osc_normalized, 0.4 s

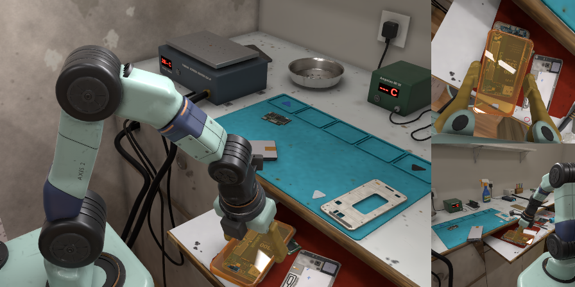R 325 -82 734, 34 12 -93, 34 -94 1, 81. Camera -74 -507 1283, 51 68 -52, 80 -60 -1

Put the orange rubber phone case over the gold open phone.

[0.085, 0.030, -0.005, 0.000, 0.000, 0.000, -0.51]
